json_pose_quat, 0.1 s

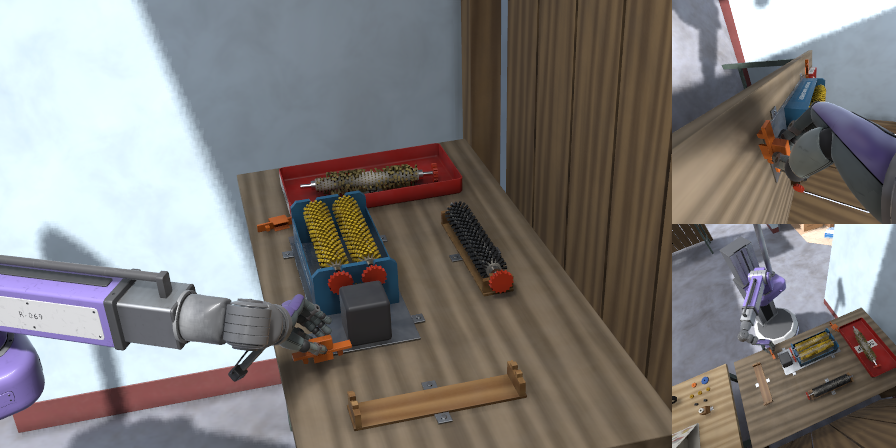R 552 -364 56, 66 -20 -72, 28 96 0, 9, tips 15 37 122, 21 61 122, 4 61 122, -12 57 120, -28 58 108. Base. Camera -60 -1506 1042, 44 75 -50, 83 -55 -8
{"arm": {"position": [0.552, -0.364, 0.056], "rotation": [0.369, 0.131, 0.918, -0.055], "gripper": 0.009, "thumb": [0.015, 0.037, 0.122], "index": [0.021, 0.061, 0.122], "middle": [0.004, 0.061, 0.122], "ring": [-0.012, 0.057, 0.120], "little": [-0.028, 0.058, 0.108]}, "base": [0.000, 0.000, 0.000]}

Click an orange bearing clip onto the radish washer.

{"arm": {"position": [0.553, -0.364, 0.061], "rotation": [0.370, 0.131, 0.918, -0.055], "gripper": 0.000, "thumb": [0.017, 0.052, 0.116], "index": [0.021, 0.053, 0.121], "middle": [0.004, 0.055, 0.120]}}
